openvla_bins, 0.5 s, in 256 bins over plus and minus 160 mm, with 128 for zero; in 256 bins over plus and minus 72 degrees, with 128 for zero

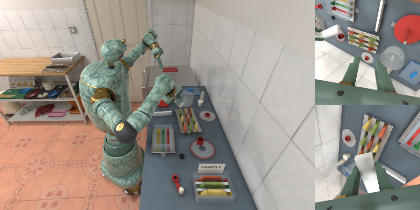R 118 -16 918, 41 43 80, -67 74 -6, 31. L 27 -267 1099, 35 92 17, 7 -21 98, 32. Base. Camera 790, -4 -80 -59

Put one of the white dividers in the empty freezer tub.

91 88 166 137 87 84 61 96 189 91 109 140 150 74 128 128 128
